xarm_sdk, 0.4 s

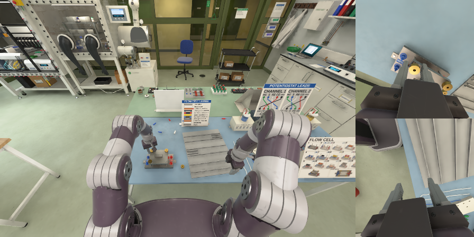R 335 -316 174, 1 0 -100, 100 0 1, 64. L 499 186 93, 0 0 -100, 37 -93 0, 33. Base. Camera 25 -2 868, 72 -1 -69, -1 -100 0
right.set_servo_cartesian([334.8, -315.5, 173.7, 179.6, 0.1, 90.1])
right.set_gripper_position(581)
left.set_servo_cartesian([499.5, 186.2, 93.1, -179.9, 0.0, 21.8])
left.set_gripper_position(297)
base.move(0.0, 0.0, 0.0)

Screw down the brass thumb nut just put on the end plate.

right.set_servo_cartesian([334.8, -315.6, 173.6, 179.6, 0.1, 90.1])
left.set_servo_cartesian([499.6, 186.3, 93.4, -180.2, 0.0, 76.1])
base.move(0.0, -0.1, 0.0)
